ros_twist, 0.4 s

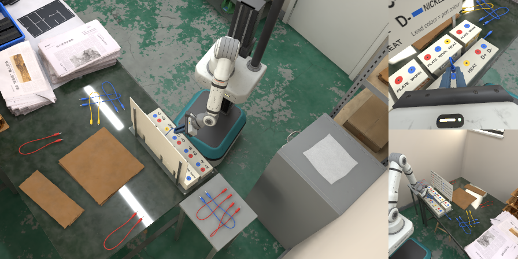R 534 17 128, 37 -60 -71, -85 -53 1, 11. Base. Camera 1410 468 1888, -46 -19 -87, -54 84 10

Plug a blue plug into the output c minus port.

twist: {linear: {x: 0.000, y: 0.003, z: -0.044}, angular: {x: -0.01, y: 0.01, z: 0.03}}
gripper: {position: 0.000}
cmd_vel: {linear: {x: 0.000, y: 0.000}, angular: {z: 0.000}}
